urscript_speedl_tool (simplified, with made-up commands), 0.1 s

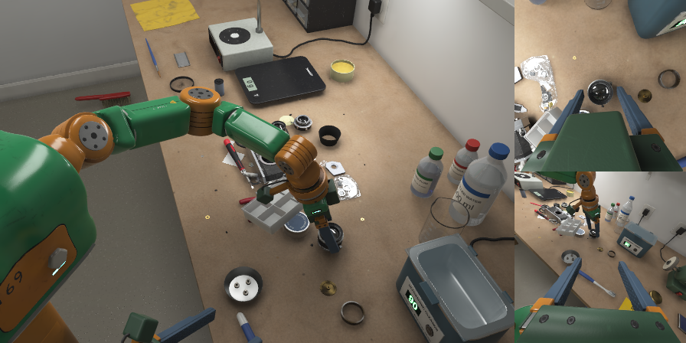R -39 597 258, 59 48 65, 79 -18 -59, 70. L 139 742 521, 35 94 2, 8 -1 -100, 63. Camera 783, 0 74 68, 100 0 0

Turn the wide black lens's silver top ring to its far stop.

right: speedl(in_tool([0.000, 0.000, 0.000, 0.00, 0.00, 0.00]), a=5)
right: rq_move(31)
left: speedl(in_tool([0.007, 0.001, -0.162, 0.00, 0.00, 0.00]), a=5)
left: rq_move(53)
